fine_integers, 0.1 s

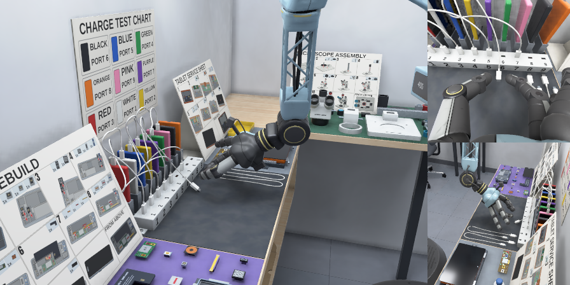R 732 -19 75, 80 -17 -57, -20 -98 0, 27, tips 0 -26 176, 30 124 157, 0 24 178, -30 124 157. Base. Camera 640 1054 574, 7 -93 -36, -100 -8 1
73247,-1916,7536,26891,-2701,14008,2724,0,-2618,17586,3034,12441,15667,0,2436,17823,-3034,12440,15726,0,0,0

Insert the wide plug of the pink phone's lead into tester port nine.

74118,-2054,7002,27816,-2781,12314,1724,0,-2220,17536,3034,12393,15765,0,1938,17723,-3034,12433,15732,-2,0,-2
